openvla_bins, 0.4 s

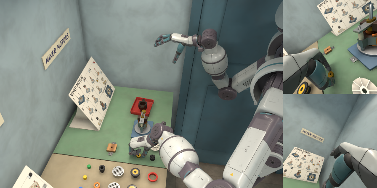R 141 -240 1453, -58 56 59, -73 -67 -9, 119, tips 21 -14 152, 30 130 154, 6 130 154. L -16 333 1386, -2 77 63, 99 11 -11, 13, tips 21 -34 153, 23 -82 155, 9 -54 93. Base. Camera 1156, 1 -77 -63

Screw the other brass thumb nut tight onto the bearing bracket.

128 128 128 128 128 128 255 128 128 128 128 128 128 128 128 128 128 128 128 128 128 128 0 129 126 127 129 131 128 128 128 128 128 128 128
